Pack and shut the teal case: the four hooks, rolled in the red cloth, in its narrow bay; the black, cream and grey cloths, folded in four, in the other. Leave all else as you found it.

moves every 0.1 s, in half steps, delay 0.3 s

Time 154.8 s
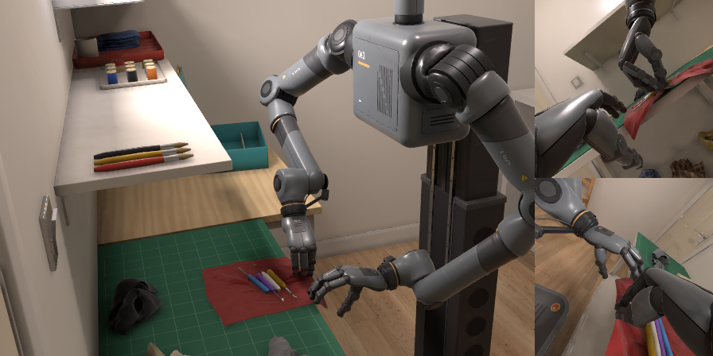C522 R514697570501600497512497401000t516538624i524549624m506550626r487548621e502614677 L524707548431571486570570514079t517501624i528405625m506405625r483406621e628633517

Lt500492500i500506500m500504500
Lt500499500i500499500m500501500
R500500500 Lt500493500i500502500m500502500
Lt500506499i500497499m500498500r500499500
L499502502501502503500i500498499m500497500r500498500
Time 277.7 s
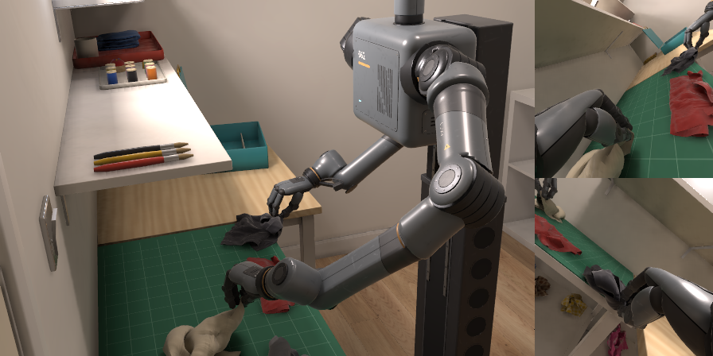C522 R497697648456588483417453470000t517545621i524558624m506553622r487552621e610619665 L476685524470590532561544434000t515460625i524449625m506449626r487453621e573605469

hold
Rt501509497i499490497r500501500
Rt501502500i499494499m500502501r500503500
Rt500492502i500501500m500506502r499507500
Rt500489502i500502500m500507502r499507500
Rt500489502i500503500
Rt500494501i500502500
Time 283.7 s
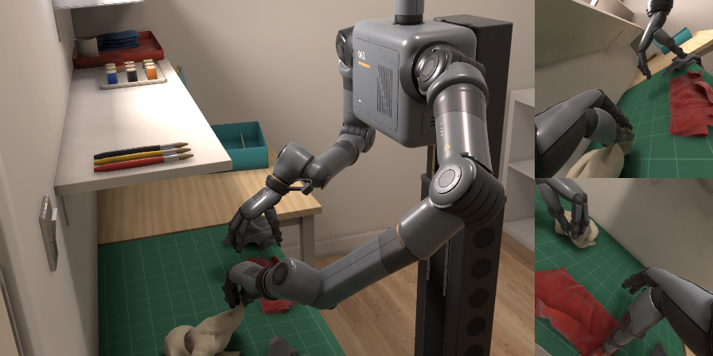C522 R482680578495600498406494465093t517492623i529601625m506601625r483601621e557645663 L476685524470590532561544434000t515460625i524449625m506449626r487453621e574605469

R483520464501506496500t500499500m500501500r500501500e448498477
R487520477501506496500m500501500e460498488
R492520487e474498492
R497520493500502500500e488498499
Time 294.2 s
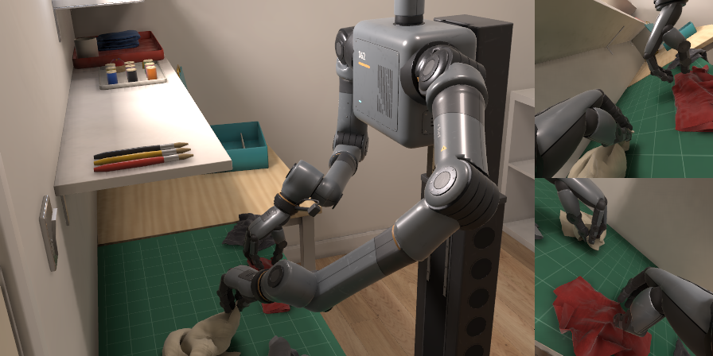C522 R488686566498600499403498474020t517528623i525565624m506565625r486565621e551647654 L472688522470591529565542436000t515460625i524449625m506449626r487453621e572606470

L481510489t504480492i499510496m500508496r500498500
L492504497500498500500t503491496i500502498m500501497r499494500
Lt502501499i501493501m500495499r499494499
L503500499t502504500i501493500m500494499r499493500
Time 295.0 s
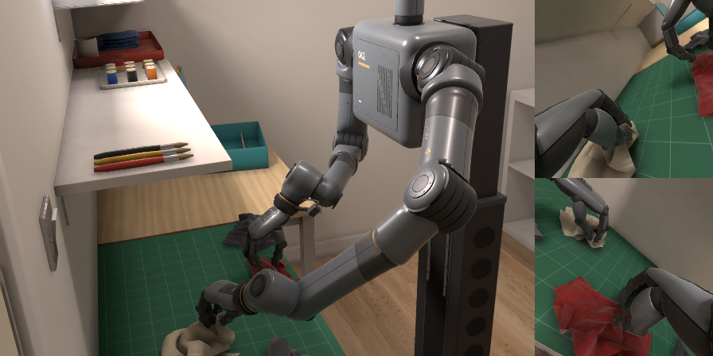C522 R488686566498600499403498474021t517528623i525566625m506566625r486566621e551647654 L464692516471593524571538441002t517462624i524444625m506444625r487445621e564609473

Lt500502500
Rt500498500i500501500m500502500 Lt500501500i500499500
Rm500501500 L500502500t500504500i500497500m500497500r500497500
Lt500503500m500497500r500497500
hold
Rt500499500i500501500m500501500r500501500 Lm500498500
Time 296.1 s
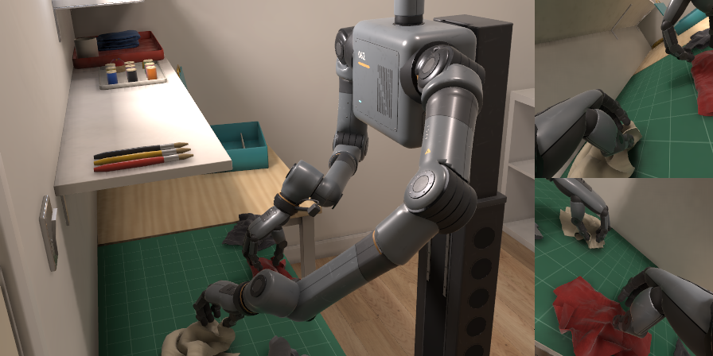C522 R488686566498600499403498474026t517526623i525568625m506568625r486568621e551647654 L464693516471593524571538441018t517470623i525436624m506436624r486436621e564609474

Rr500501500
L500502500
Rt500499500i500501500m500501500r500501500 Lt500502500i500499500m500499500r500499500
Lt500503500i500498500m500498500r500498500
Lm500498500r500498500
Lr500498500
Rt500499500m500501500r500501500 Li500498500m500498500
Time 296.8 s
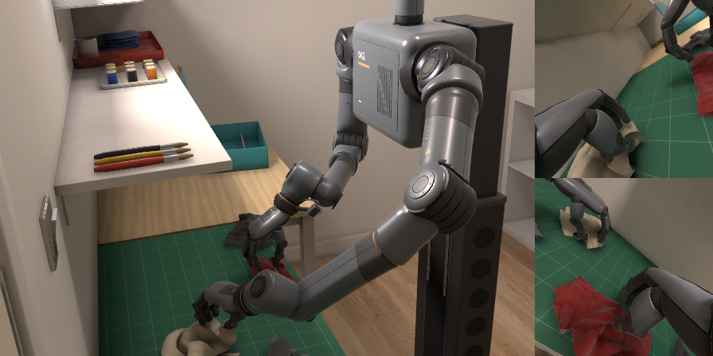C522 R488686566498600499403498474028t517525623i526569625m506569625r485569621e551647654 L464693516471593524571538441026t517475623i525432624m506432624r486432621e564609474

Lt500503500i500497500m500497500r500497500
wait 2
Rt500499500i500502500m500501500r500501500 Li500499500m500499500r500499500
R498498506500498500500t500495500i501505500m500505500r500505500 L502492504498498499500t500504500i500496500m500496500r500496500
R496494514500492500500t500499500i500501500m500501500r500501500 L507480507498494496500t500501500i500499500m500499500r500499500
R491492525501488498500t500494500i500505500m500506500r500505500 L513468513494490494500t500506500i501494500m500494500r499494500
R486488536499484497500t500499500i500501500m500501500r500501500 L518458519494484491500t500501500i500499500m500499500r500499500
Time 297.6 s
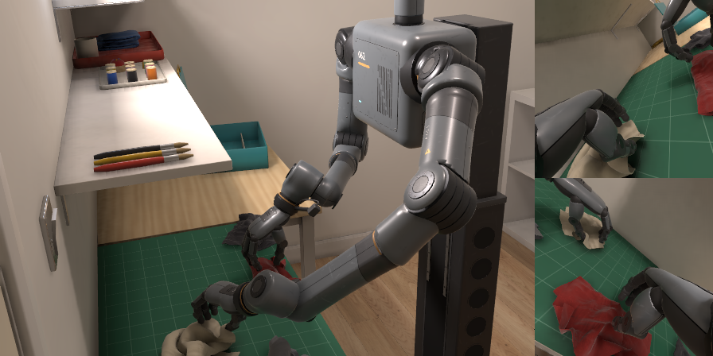C522 R488686566498600499403498474030t516524623i526570625m506570625r485570621e551647654 L464693516471593524571538441035t517479623i526428624m506427624r485427621e564609474

R486488539499482497500t500493500i501506500m500506500r499506500 L522460522492482490500t500506500i501494500m500494500r499494500
R488490535501482498500t500499500i500501500m500502500r500502500 L523468523491482489500t500501500i500499500m500499500r500499500
R490496529501484498500t500494500i501506500m500506500r499506500 L525482527493482488500t500506500i501494500m500494500r499494500
R492500523501488498500t500499500i500501500m500501500r500501500 L526494529496482488500t500501500i500499500m500499500r500499500
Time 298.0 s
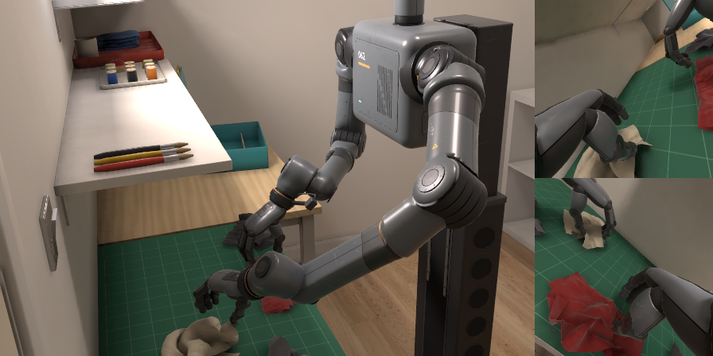C522 R486685571499600499406499466039t516519623i526575625m506575625r485575621e550646660 L466687519474595519577532446044t516483623i526423624m506423624r485423621e568605470

R494502520500490500500t500494500i501506500m500505500r500505500 L530502534496480488500t500506500i501495500m500495500r500495500
R494502520500490500500t501499500i500501500m500501500r500500501 L537506539496478488500t500501500i500500501m500499500r500499500
R494502520500490500500t501494500i501505500m500505500r500505500 L540508544496478488500t500506500i501495500m500495500r500494500
R495504518500490500500t500499500i500501500m500501500r500501500 L540508544496478488500t501502500i500499500m500499500r500499500
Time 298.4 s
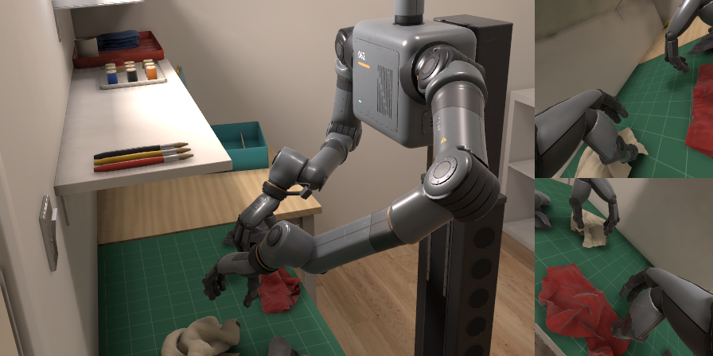C522 R484683577500600500411500455048t516515623i526579625m506580625r484580621e548643668 L472682524480597511587523456052t516487623i527419624m506419624r484419621e571602468

R496506517500492500500t500494500i501505500m500505500r499506500 L539510546494478487500t501506500i501494500m500494500r500495500
R497504515500492500500t500498500i500501500m500500499r500501500 L539510546494480487500t500502500i500499500m500499500r500499500
R497504515500494500500t500494500i501505500m500505500r500505500 L539512543496482488500t500505500i501494500m500494500r499494500
R497504512500494500500t500498500i500501500m500501500r500500499 L535512538497482491500t500503500i500499500m500499500r500499500e495528518
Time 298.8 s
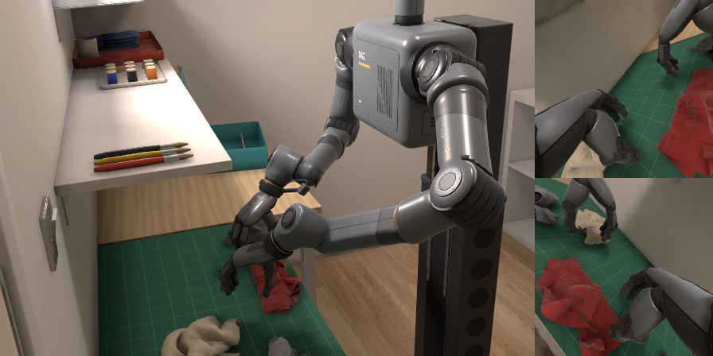C522 R482684582500600500415500448056t517511623i527583625m506583625r484583621e547641674 L481684533488599505595513471060t516491624i527415625m506415624r484415621e574607470

R499506509t500495500i501505500m500506500r499505500 L528510533498484492500t500506500i501494500m500494500r499494500
R498504506500498500500t500491500i501510500m500510500r499510500 L523510527497488493500t500510500i501490500m500490500r499490500
Rt500488500i501513500m500513500r499511500 L515508517498494496500t500510500m500490500r499490500
Ri501509500r499509500 L506502506499498497500t500506500
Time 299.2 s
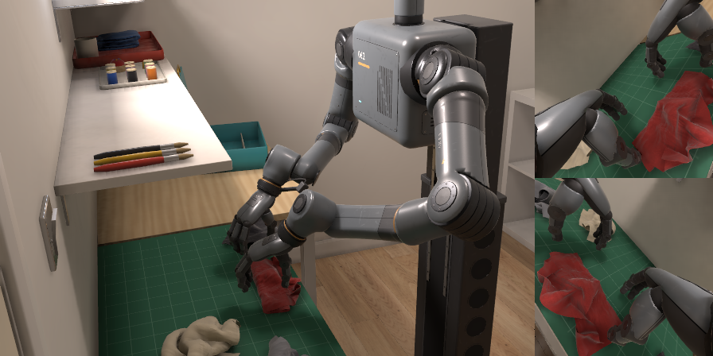C522 R482685585500600500418500443064t517506623i527587625m506587625r484587621e547639677 L489687543496600501599504486069t517496624i527411625m506411625r484410621e574614474

L502500501i500498500
hold
Rt500499500m500501500r500502500 Lt500501500i500499500m500499500r500499500
R496504499500502500500i500501500 L494504498500498500500
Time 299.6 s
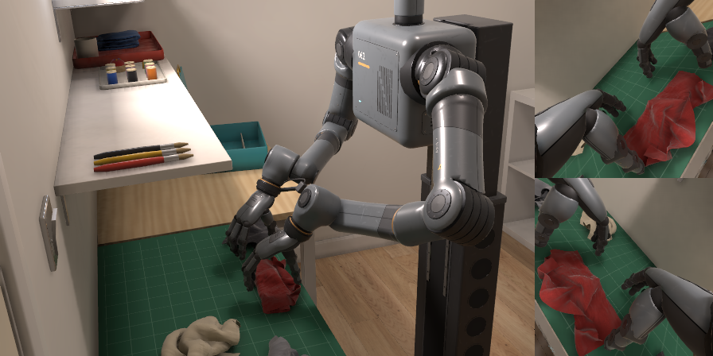C522 R482686585500600500418500443088t517495623i528599625m506599625r483598621e547638678 L493688547500600500600500492089t517506624i528401625m506401625r483401621e573618477

R490508501500506500500 L488508497500494500500t500501500i500499500m500498500r500498500
R484512499500508500500t500499500i500501500m500501500r500501500 L484512494500490500500
R482516498500512500500 L482516495500488500500t500501500i500499500m500498500r500498500
R479518498500514500500t500499500i500501500m500502500r500501500 L480520494500488500500
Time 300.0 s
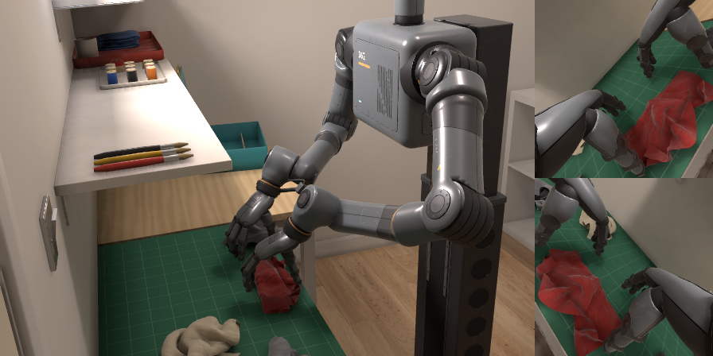C522 R481686585500600500417500444091t517493623i529601625m506600625r483601621e547639678 L492689547500600500600500493092t516508624i529399625m506400625r483400621e573618477

R479520498500514500500m500501500 L478522493500488500500t500502500i500499500m500498500
R481520499500512500500t500499500i500501500m500502500r500502500 L480520494500488500500i500499500m500499500r500499500
R484520499500510500500 L482520495500488500500i500499500m500499500
R488518499499508502500t501498500i500501500m500502500 L486518496499490502500m500499500r500499500
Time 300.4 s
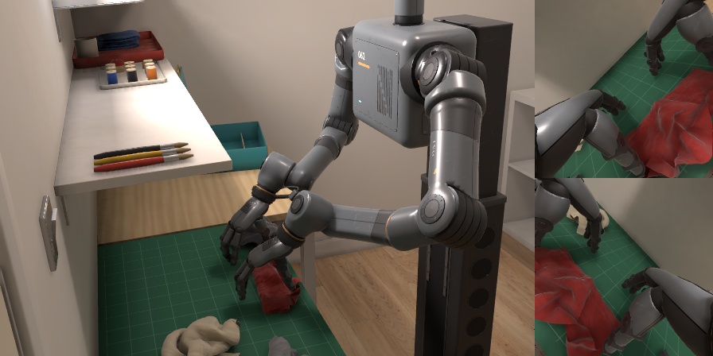C522 R477690585500600500413500451094t516492623i529602625m506602625r482602621e547641674 L488693545500600500600500502095t516509623i529398625m506398625r482398621e571621480

R491516499499506502500e497502493 L489516498499494502500
R497514501500504500500e495500497 L497514498
R502512501 L502514501
R503512502 L503512502
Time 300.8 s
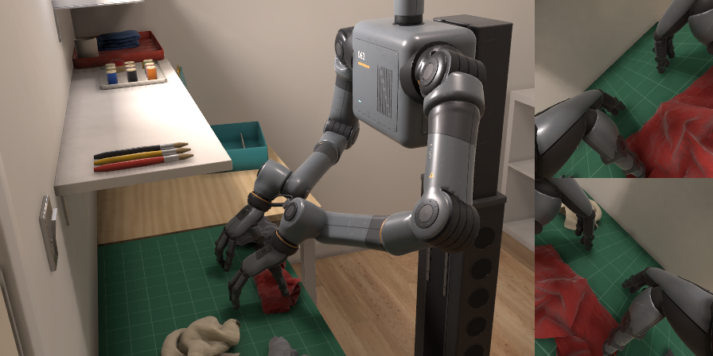C522 R473694585500600500409500458096t517491623i529603625m506604625r482603621e547642670 L484697544500600500600500510096t516510623i529397625m506396625r482397621e570625483

R505510503 L506508502
R509506501 L509506501
R513502502 L512504503
R518502505 L518502505
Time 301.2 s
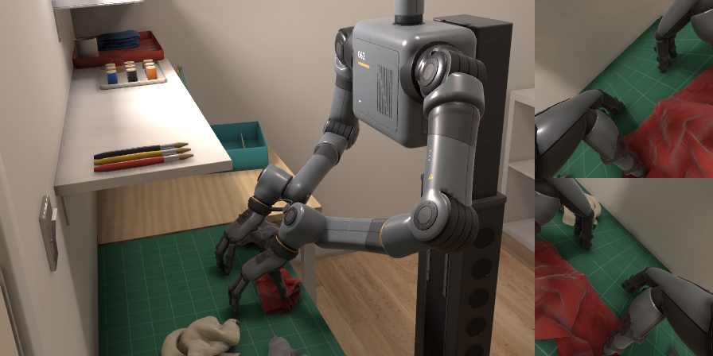C522 R474697585500600500409500459096t517490623i529602625m506604625r482603621e547642670 L484700544500600500599500510096t516510623i529398625m506396625r482396621e570626485

R522502507 L523500506
R524500507 L526500505e511498495
R527500506 L526502508e511498495
R527502506 L524502507
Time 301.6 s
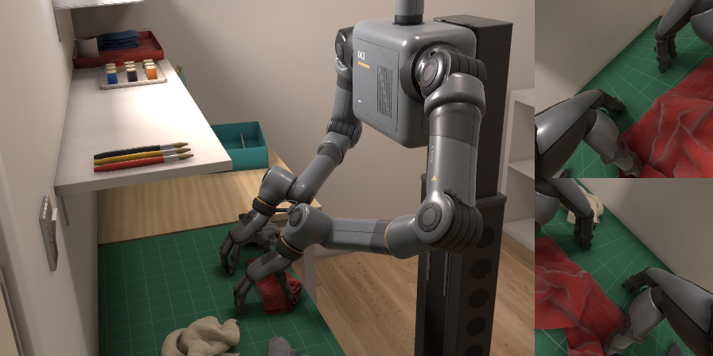C522 R477698586500600500409500459096t517490622i529602625m506604625r482603621e549642671 L488701545500600500599500510096t516510623i529398625m506396625r482396621e572627485

R524502507 L524502507
R518502505 L518500505
R512502503t500502501i500501500m500499500r500499500 L513502502t500499500i500501500m500501500r500501500
R506502502
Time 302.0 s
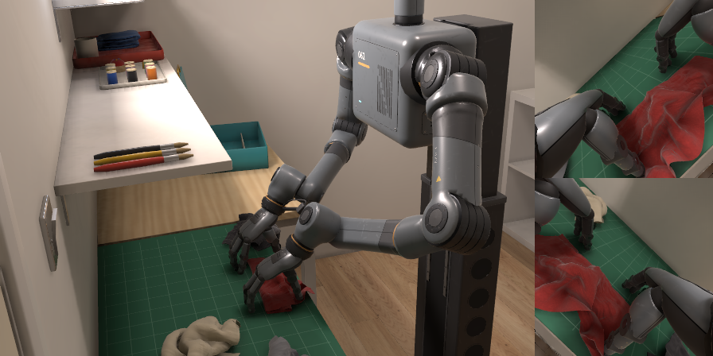C522 R483698587500600500409500459096t517490622i529602625m506604625r482603621e553641673 L493701546500600500599500510096t516510623i529398625m506396625r482396621e575626484

R500504500t500503501i500499500r500500499 L500504500t500498501
Rt500504501r500496500 L497504501t500498501i500497499m500502500r500502500
R498504499t500508502i500497501m500499500r500495500 L497504501t500499501i500497499m500502500
Rt499500500i500499500m500498500r500499500
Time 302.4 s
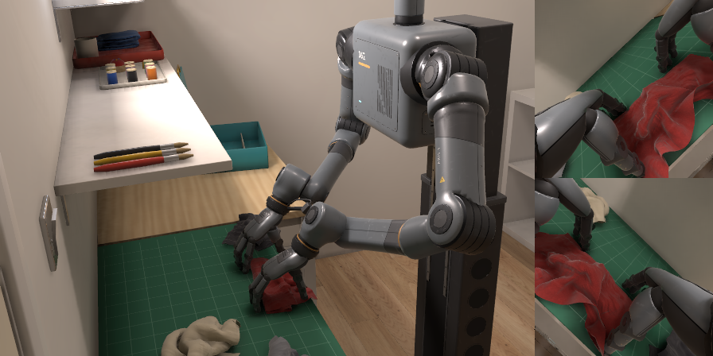C522 R485699588500600500409500459096t517491623i529603625m506603625r482602621e556641674 L496701547500600500599500510093t516509623i528402626m506397625r482397621e577627484

R498502499m500498500
Rm500498500 L500504500i500498499
Rm500498500 Li500497498m500501500
Rm500498500r500499500 Lt500498500i501494498m500503500
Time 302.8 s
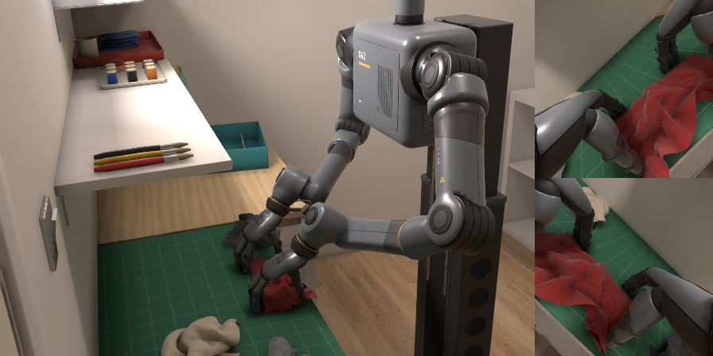C522 R485699588500600500409500459089t517495624i528600625m506603625r483599621e555641674 L495702547499600500599501510091t517507624i528403626m506398624r483399621e577627484

Rt500501500i500499500m500499500r500495500 Li500497498m500501500r500504500
Rt500508502i500496501m500497501 L500504500t500493502i500498500m500503501r500505500
R498502499t500516503i499492502m500494501r500496500 L499504502t500485503i500503501m500506501r500505500
R498502499500498500500t501522503i499488502m500492501r500498500 L499504502t501478502i500507501m500508501
R499502497t501518501 L497504501t501477501i500509501m500508500
R499502497t501515500i500492500m500494500 L496506499t501477500i500509501m500507500
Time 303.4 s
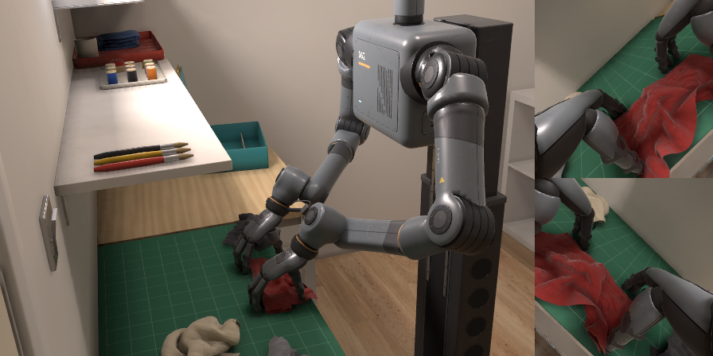C522 R484699588500600500409500459089t517495624i528599625m506602624r483597621e555641674 L495702547499600500599501510088t517505624i528403626m506399624r483402621e577627484

R497504498t501513499i500493500m500495500r500498500 L493506500500502500500t502481499i500507500m500505500r500502500
R495504497t501510498i500493500m500496500 L491508499500502500500t502483498i500507500m500504500r500503500
R495504497501498498500t501509498m500496500r500497500 Lt502486498i500506499m500504500r500503500
Rt500507497i500494499m500496499r500496500 L496508499t502487497i500507499m500505500r500504500
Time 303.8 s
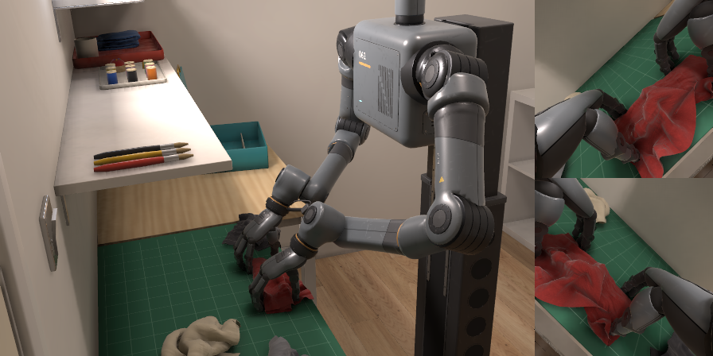C522 R484699587500600500409500458059t517515627i527588627m506594625r483595621e555641674 L495701547500600500599500510065t516490626i527411627m506407625r483405621e576627484

R498504499t500514494i499482496m500482498r501491500 L497508501t501487496i499513497m500514499r501509500
Rt500505497i499487497m500485499r501487500 L498508499t500494497i499510497m500511499r501513500
Rt500500499i499489498m500488500r501484500 Lt500502499i499508498m500508499r501515500
Rt499496501m500494500r502483500 Lt500504501i500506499m500506500r501514500
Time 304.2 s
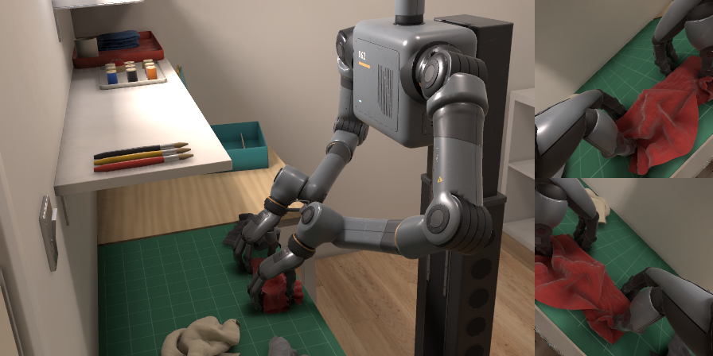C522 R483699587500600500409500458043t518526624i527583627m506589625r483592621e554641673 L493701548500600500600500509046t517476624i527416627m506412625r483408621e575627485

Rt499496501i500499500m500497500r501489500 Lt500504501i500504500
Rt499495501i500502500m500500501r500496500 Lt499504501i500503500m500501500r500503500
R498500499t500489502i501507501m500506501r499506500 L502504501t499510501i500498500m500496500r500495500
Rt500484501i501512501m500510500r499512500 Lt499515501i501495500m500492500r499490500
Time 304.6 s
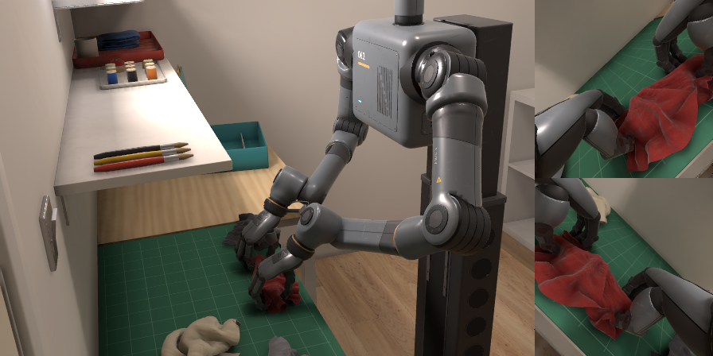C522 R483699587500600500409500458024t518530622i526569624m506573624r485574621e554642673 L493702547499600500600501509033t518472622i526423624m506424624r485425621e575627485

Rt500486501i501511501m500510500r499512500 Lt499515501i501494501m500492501r499490500
Ri501510500m500508500 Lt500514501i501494501
Ri501508500m500503500 Lt500512500i500495500
Ri501507500 Lt500508500m500497501
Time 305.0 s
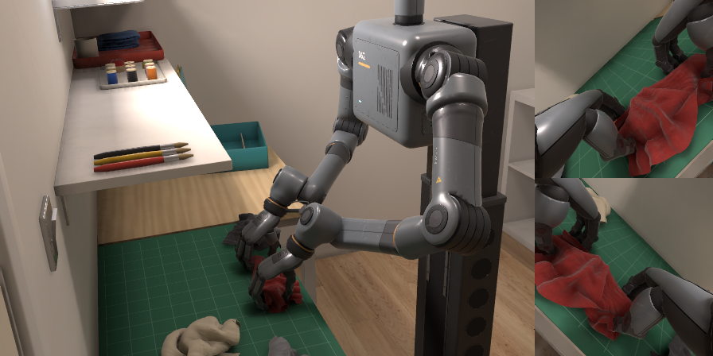C522 R483699586500600500409500457039t517520624i526574624m506576625r485575621e554642673 L493702547500600500600500509039t517478623i526423624m506423624r485424621e575627485

Rt500502500i500502500m500499500r500499500 Lt500501500i500499500m500500501r500501500
Rt500505500i500499500r500495500 Lt500492500i500504500r501507500
Rt500510499i500495500m500498500 Lt501483499i499509500m500503500
Rt501515498i499491500m500496500 Lt501476497i499512499m500505499
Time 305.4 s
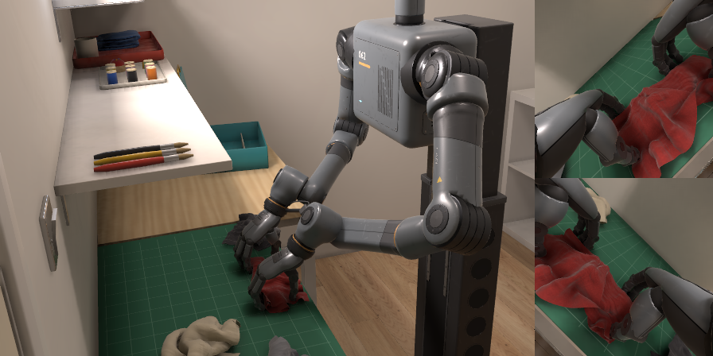C522 R483699586500600500410500457055t517511624i527583625m506583624r484582621e554642673 L493702548499600500600501509058t517492623i527417625m506419624r484418621e575627485

Rt501515497i499489499m500495499r500498500 Lt501477497i499512499m500507499r500503500
R500502500t501511498i499490499m500495499r500496500 Li499509498m500508499r500504500
R500502500t499492501i500499500m500499500r500499500 L501504498t500496500i499507499m500506500r501506500
Rt499493502m500501501r500497500 Lt500502500i500504499m500503500r500504500
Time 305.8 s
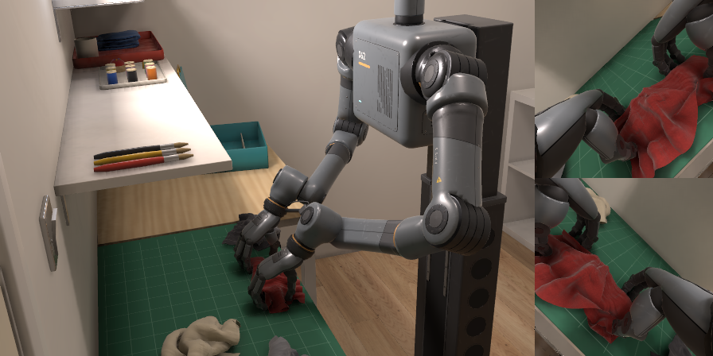C522 R483699586500600500410500457044t517521623i527581625m506581624r485578621e554642673 L493702548499600500600501509040t517479623i526424625m506420624r485424621e575627485

Rt499498501i500498500m500500501r500496500 Lt500508502i500500501m500499501r500500499
R498502499t500503500i500498500 Lt499513502i500496501m500497501r500496500
Rt500502500i500499500 L500504500t499512502i500495501m500496501r500495500
Ri500499500r500498500 Lt499510501i501494501m500496501
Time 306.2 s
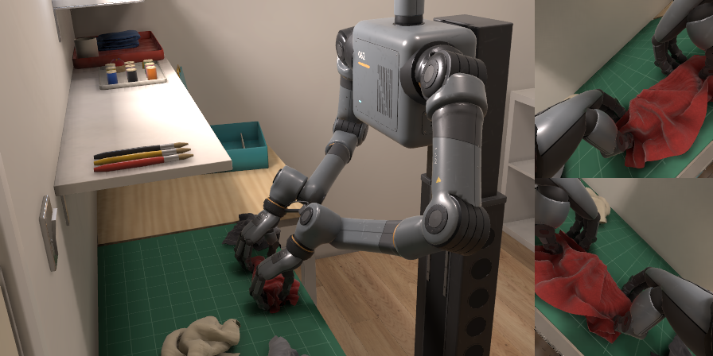C522 R483699586500600500409500458037t517523623i526575624m506578624r485575621e554642673 L493702547500600500600500509022t517467621i526430624m506429624r485429621e575627485

Lt500509501i501494501m500496501
Rt500499500 Lt500509501
Lt500504501i500498501m500499501r500501500
Rt500504500i500497500m500498500 Lt500501500i500499500
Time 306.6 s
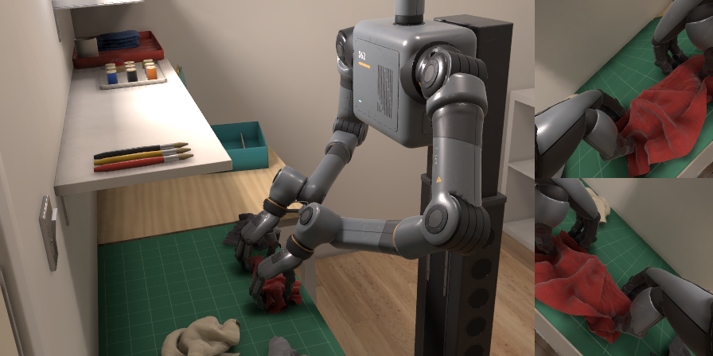C522 R483699586500600500409500458034t517525623i526574624m506577625r485571621e554642673 L493702547500600500600500509033t517477623i526428624m506427624r485425621e575627485

Rt501507499i500496500 Lt500496500i500502500m500501500r501506500
Lt500491498i500505499m500502499r501507500
R500502500t500505499i500495499m500498499r500498500 Lt501488498i500506499m500503499
Rt500507498i499493499m500496499 Lt501482496i499510498m500505499
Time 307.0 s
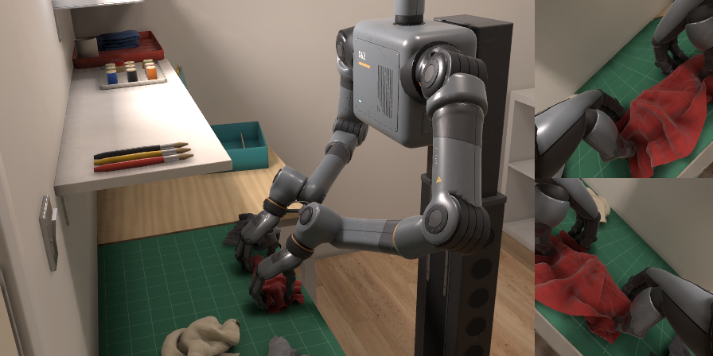C522 R483699586500600500409500458033t517526623i526574625m506576625r485570621e554642673 L493702547500600500600500509038t517481624i526427625m506426625r485426621e575627485

Rt500507498 L501504498t502481495i499513497m500506499
Rt501508498i499493499 Lt502484496i499513497m500505499r500502500
R500502500t501514496i499488498m500496500r500499500 Lt502487496i499512497m500505499r500503500
Rt502518494i499485496m500495499 L500504500t501490497i499512498m500504500r500504500
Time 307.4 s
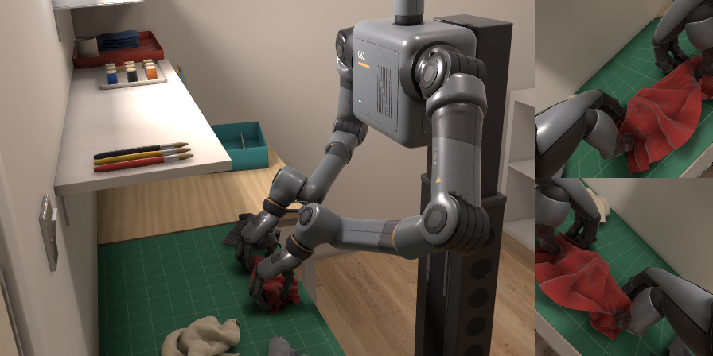C522 R483699586500600500409500458025t517531622i526572624m506573624r485569621e554642673 L492702547499600500600501509022t517468621i526430624m506430624r486432621e575627485

Rt502518494i499485496m500495499r500498500 Lt501488496i499512497m500505499
R498502499t502516494i499485496m500496499r500497500 Lm500505499r500503500
Rt501512496 Lt502486495i499513496m500506498r500503500
Rt500506498i499489497m500499500r500498500
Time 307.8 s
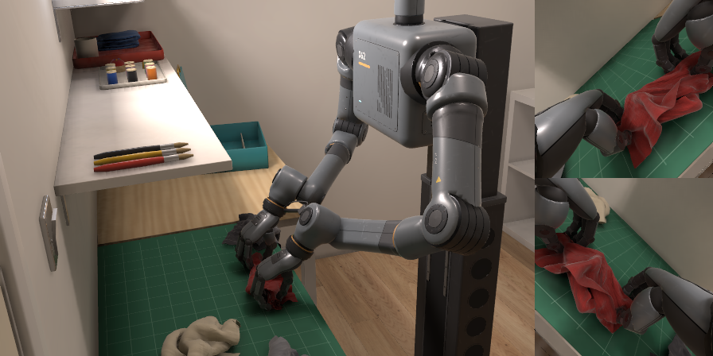C522 R483699586500600500409500458014t518539620i526570624m506568623r486568621e553642673 L492702547500600500600500509011t518462620i525435624m506434623r486436621e575627485

Rt500502500i499491498m500501501r500498500 Lt502485494i499513496r500502500
Rt500497501i499494499m500502501r500498500 Lt502485494i499513496m500506498r500502500
Rt500495502i500495500m500503501
Rm500502501 L500504500
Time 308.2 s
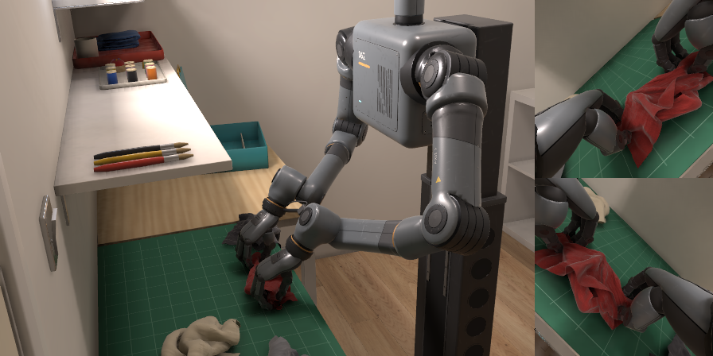C522 R482699586500600500409500458008t518542620i525569624m506565623r486565621e553642673 L492702547499600500600501509009t517461621i525437624m506435623r486439621e575627485

R500502500 Lt502485494m500507498
hold
Lr500501500
hold
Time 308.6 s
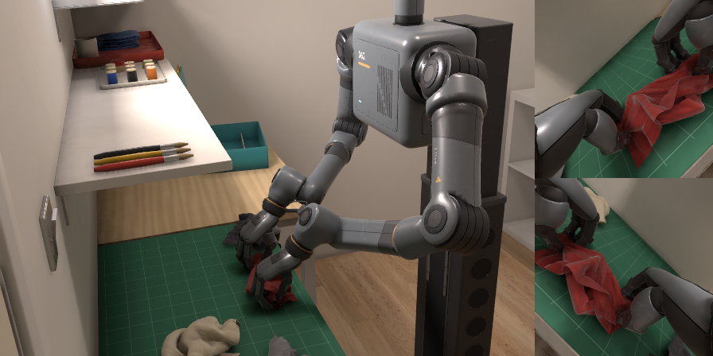C522 R482699586500600500409500458017t518535622i525568625m506568624r486563621e553642673 L492702547500600500600500509008t517461620i525439623m506435623r486440621e575627485

hold
Lt503484494
hold
Li499511496m500508498
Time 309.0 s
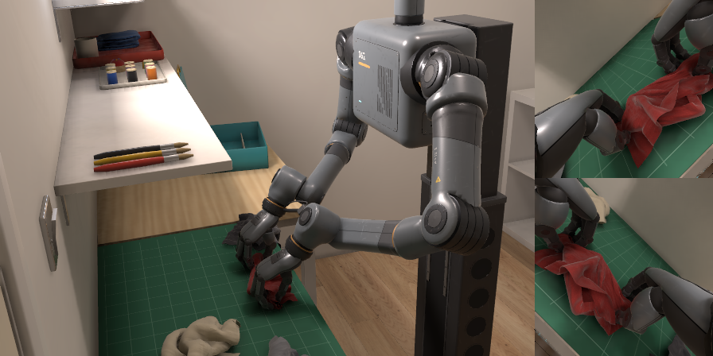C522 R482699586500600500409500458018t518534623i525568625m506568624r486563621e553642673 L492702547500600500600500509007t516461620i525439623m506435624r486441621e575627485

hold
Lr500501500
hold
hold
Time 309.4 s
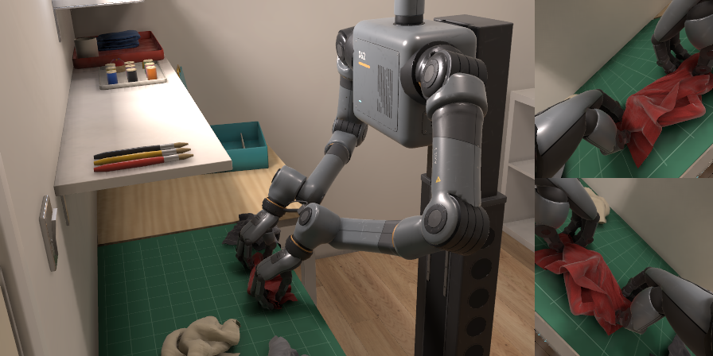C522 R482699586500600500409500458017t518534623i525568625m506568624r486563621e553642673 L492702547500600500600500509007t516460621i525439623m506435624r486441621e575627485

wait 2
Rt500503500i500495499m500499500r500499500
Li499512497
hold
Rt500504499i500495499m500499500r500499500 Lt503484494i499512496m500508498
